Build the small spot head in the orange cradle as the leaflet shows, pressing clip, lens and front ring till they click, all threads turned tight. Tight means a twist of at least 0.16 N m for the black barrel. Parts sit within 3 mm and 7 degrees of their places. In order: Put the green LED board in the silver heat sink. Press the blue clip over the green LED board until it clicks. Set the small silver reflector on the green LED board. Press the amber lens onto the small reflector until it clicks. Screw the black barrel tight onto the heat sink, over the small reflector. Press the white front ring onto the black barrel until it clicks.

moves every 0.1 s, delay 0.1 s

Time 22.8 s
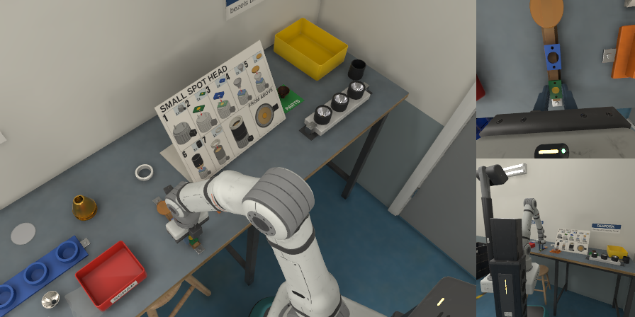C555 R467778370500600499575500566024e517650332

R501478501500503500500
R504471506500512500500
R507470513500522500500
R512474520500529500500
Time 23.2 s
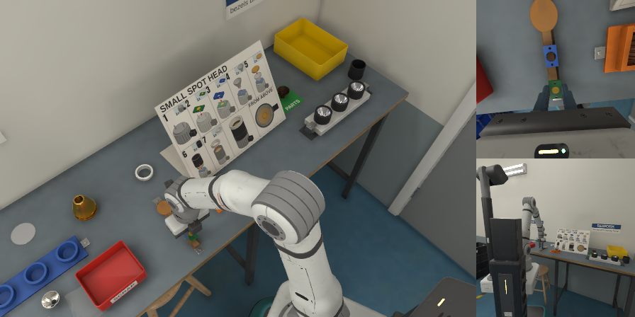C555 R468768372500600500583500556024e524647328

R516480525500533500500
R517487528500535500500
R518492530500535499500
R519496532500534499500
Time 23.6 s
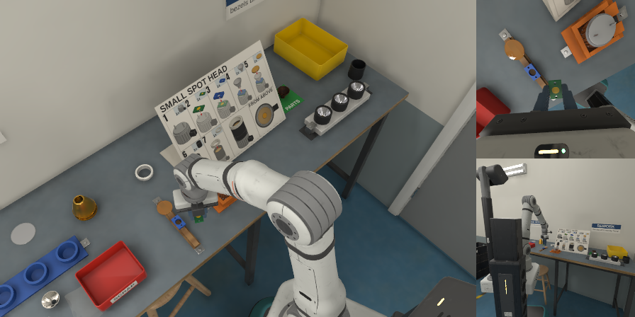C555 R476760385500600500600500502024e528646329

R519498532500534500500
R518499531500534500500
R518499531500534500500
R519500532501533500500
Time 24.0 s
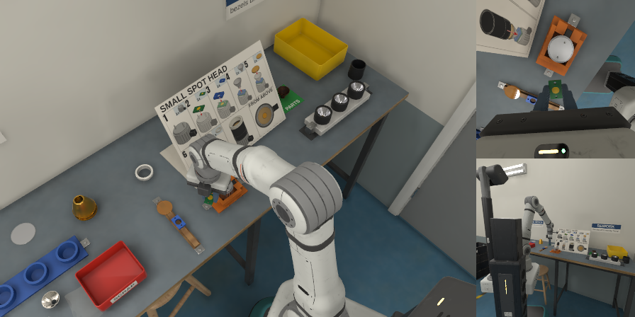C555 R484760399500600499588500452024e529648335

R518502530501531500500
R514506523500522500500
R509508516500511500500
R505506508500504499500
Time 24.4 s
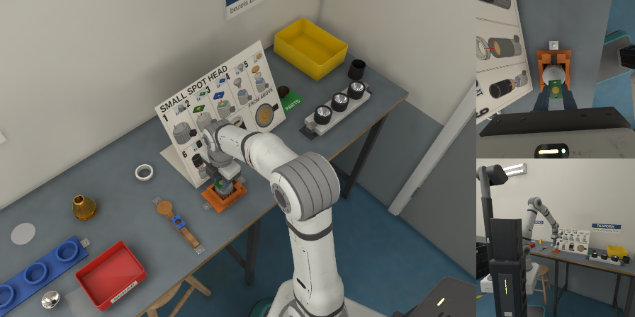C555 R490762409500600499568500427024e529650342

hold
R500500500
hold
hold
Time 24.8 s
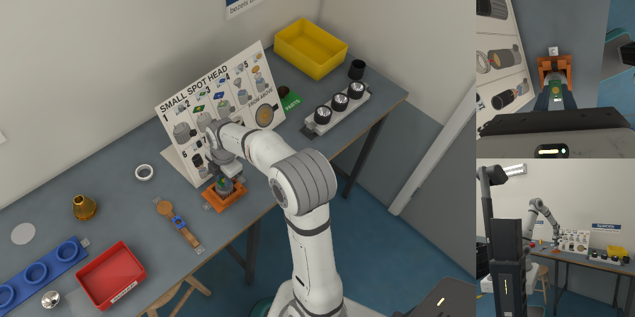C555 R491763410501600500567499426024e528650343

R500503500500501501500
R500506499
R500507499500501500500
R499506500
hold
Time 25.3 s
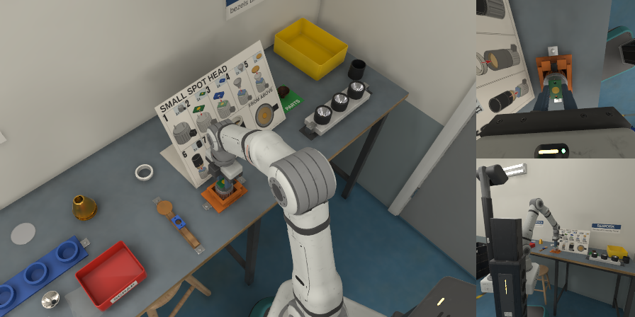C555 R491765410500600500566500425024e528651344

R500501500
hold
hold
R500503500
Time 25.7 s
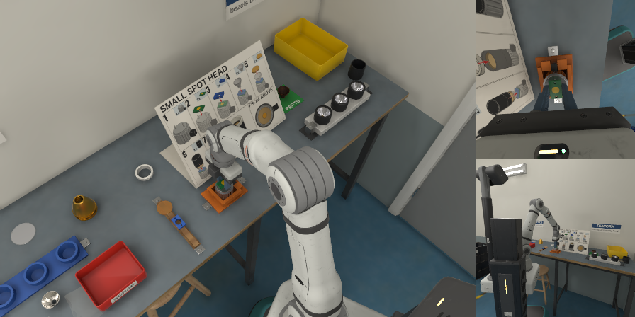C555 R491766410500600500566500425024e528651344

R500506500
R500507500
R500506500
hold
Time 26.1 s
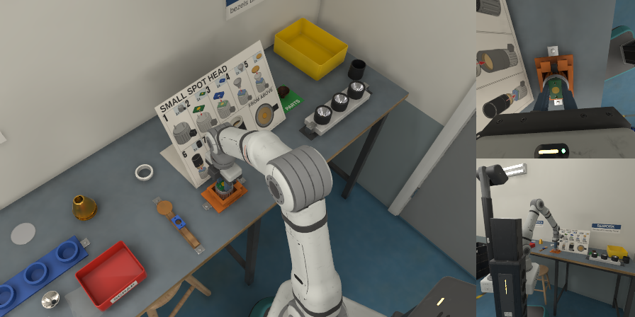C555 R491768410500600500566500425024e527651345

hold
R501500500
R501499500500500500512
R500499500
hold
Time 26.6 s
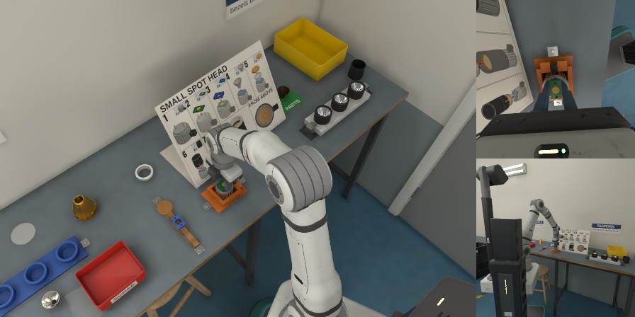C555 R491768410500600499566499425032e527651345

hold
hold
hold
R500490500
R499481498500499500500
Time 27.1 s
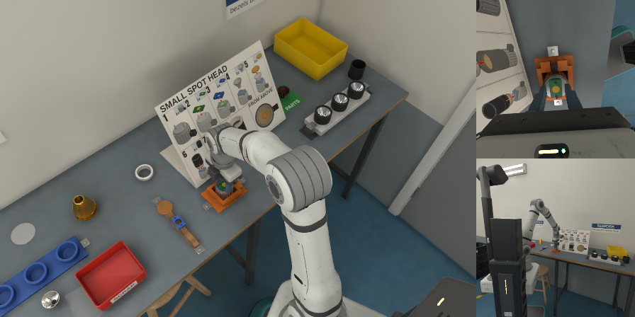C555 R491766410500600499566499425036e527651344

R493481493501493500500
R486486488501485500500
R481492484500477500500
R479496482500471500500
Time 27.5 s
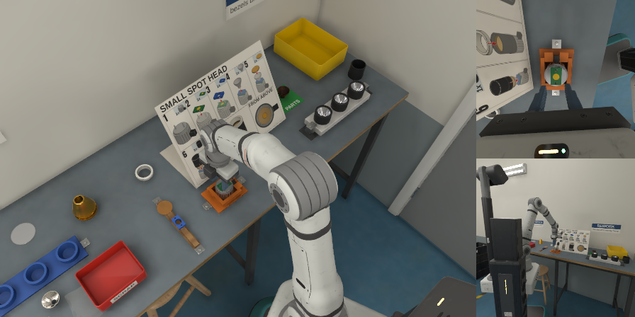C555 R485760405500600500580500440036e528649339

R478500482500469500500
R478502482500468500500
R478503482500468500500
R479502481500469500500
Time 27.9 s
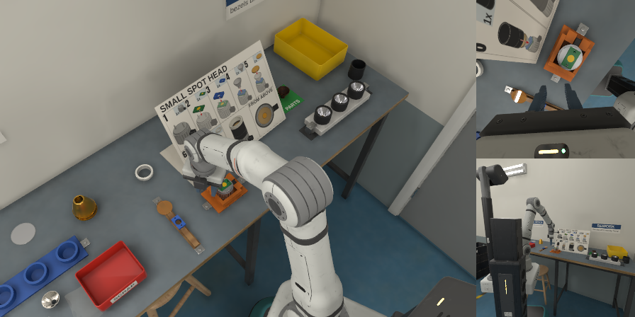C555 R476760397500600501599500484036e525649336

R479503481500469500500
R478503482500468500500
R478504483500468500500
R479505483500469500500
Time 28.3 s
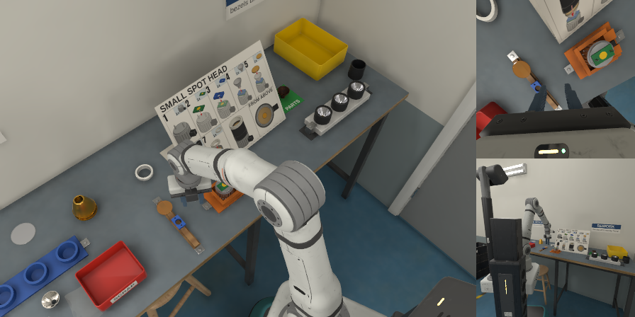C555 R466762389500600501595500531036e521649335

R480507482500470500500
R480509483500473500500
R485513488500482500500
R491514493499491500500
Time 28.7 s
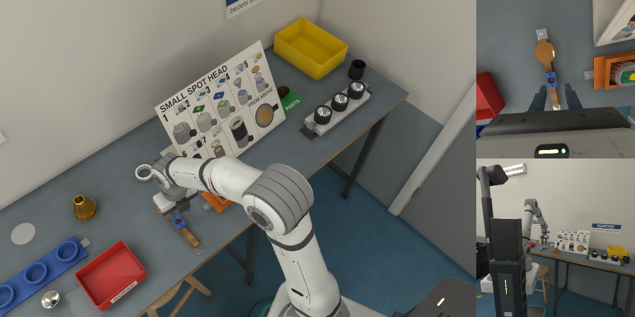C555 R458767382500600501575499566036e516651334

R497509497
hold
hold
hold
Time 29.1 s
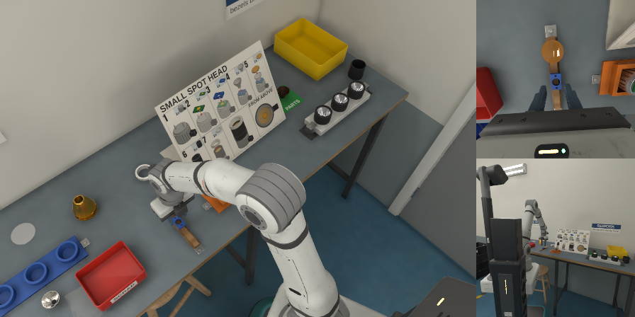C555 R457769382500600500575500567036e515651335

R500507501
R500514502
R499516502
R500515501501501500500
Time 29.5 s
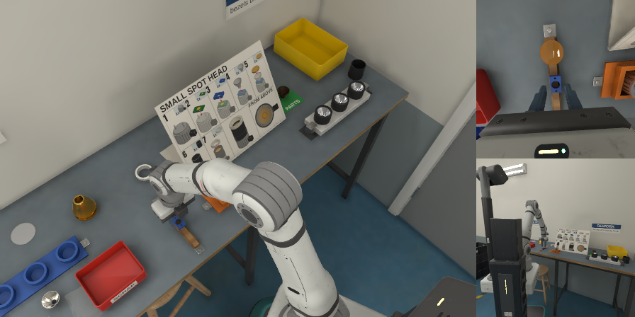C555 R457773382500600500575500567036e512653337

R500512501
R500508500
R500504500
hold
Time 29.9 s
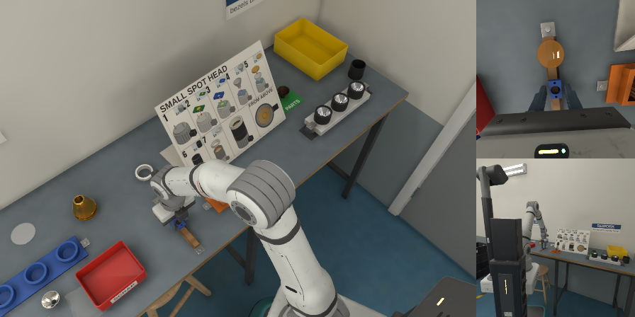C555 R457777382500600501575499566036e510654339

hold
R500500500500500501464
hold
hold
hold
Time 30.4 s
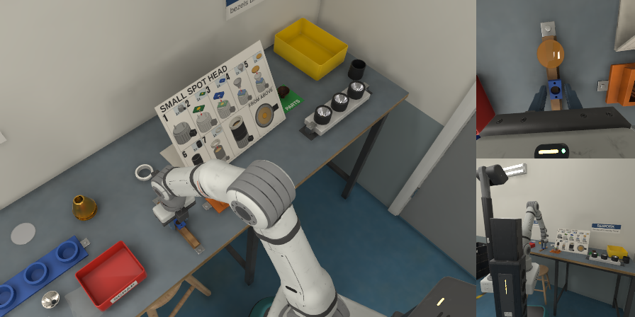C555 R457777382499600501575500566030e511654339

hold
hold
hold
hold
R501489500500501500500
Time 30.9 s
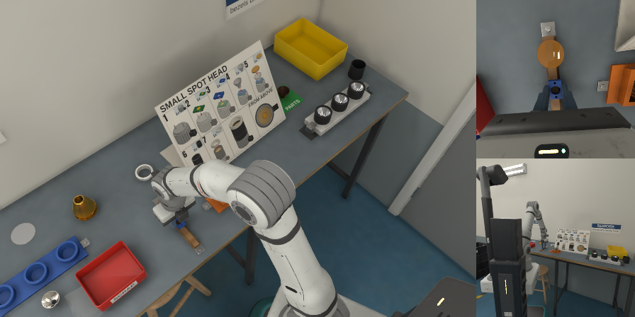C555 R457777382499600501575500566024e511654339

R502478501500503500500
R506471504499513500500
R510471508499523500500
R516475513500530500500
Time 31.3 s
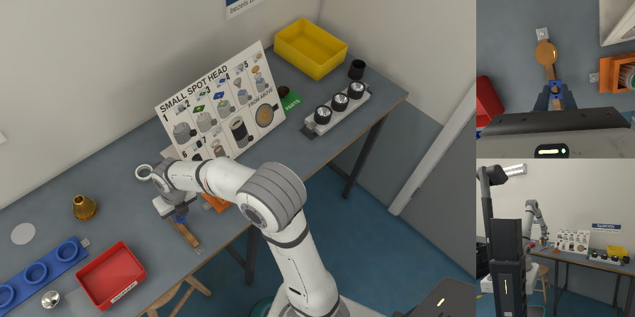C555 R459766384499600500586501551024e517651335

R521481516500533500500
R524487519499534500500
R526492521499534500500
R527495522500534499500
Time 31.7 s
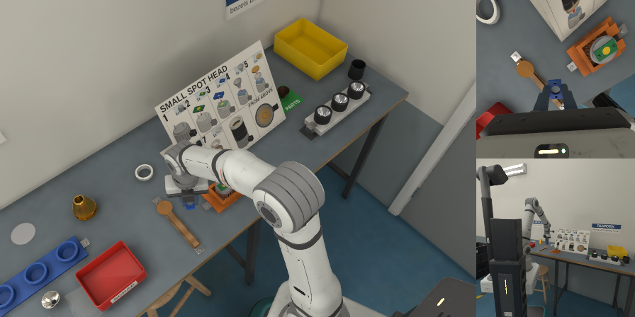C555 R469760392499600500600501502024e523649335

R527497522500534499500
R526498522500534500500
R526499522500534500500
R527500521500534500500
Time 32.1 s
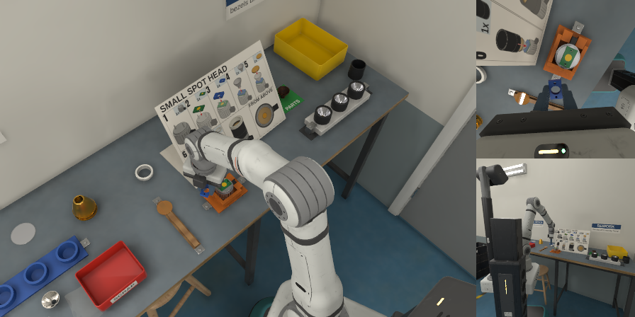C555 R481759402500600500588500452024e527649338

R526502521500531500500
R520506517500522500500
R514509512501512500500
R507506506501505499500
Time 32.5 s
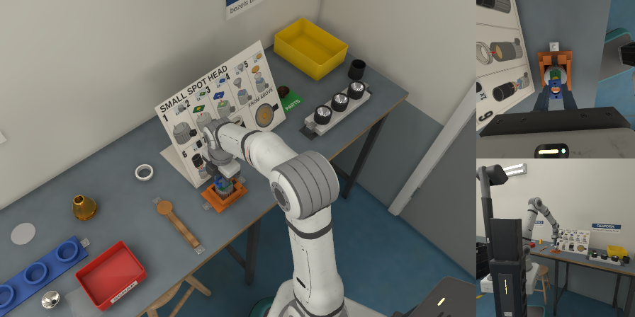C555 R491762409500600500566501425024e529650341

hold
hold
R500503500
R500506500
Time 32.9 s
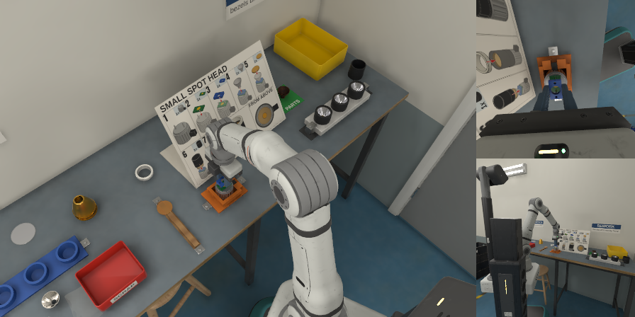C555 R491763410500600501566500424024e529650342

R500508500
R500507500
hold
hold
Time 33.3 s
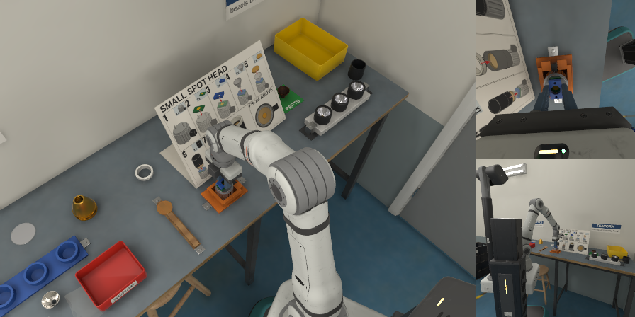C555 R491765410500600500566500425024e528650343

hold
R500503500
R500506500
R500505500
hold
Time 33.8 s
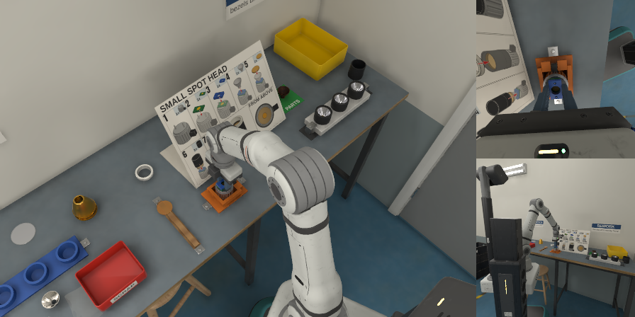C555 R491766410500600501566500424024e527651344

hold
R500505500
R500509500
R500511500
R500513500
